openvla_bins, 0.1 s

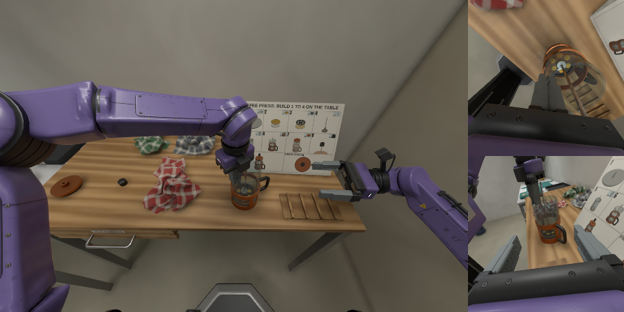R 257 68 466, -97 0 25, 18 -69 70, 94. L 3 67 482, 0 71 71, 82 -40 41, 5. Base. Head 0 45. Camera 1403, 0 -71 -71

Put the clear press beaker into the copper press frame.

128 128 128 128 128 128 255 128 129 129 128 128 128 1 128 128 128 128 128
